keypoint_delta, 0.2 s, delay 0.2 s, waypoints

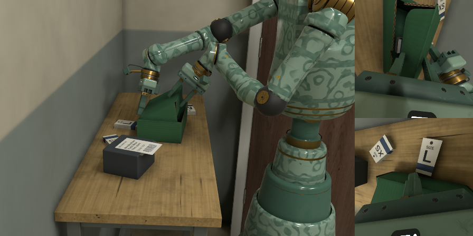R -119 475 1334, -23 92 -32, -21 27 94, 0. L 11 418 1326, -61 79 5, -78 -61 8, 44. Base. Camera 542, 1 35 94, 100 -3 0

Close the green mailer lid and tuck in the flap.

R500500500501499495499502505 L493505499509521500556522495 B500500500
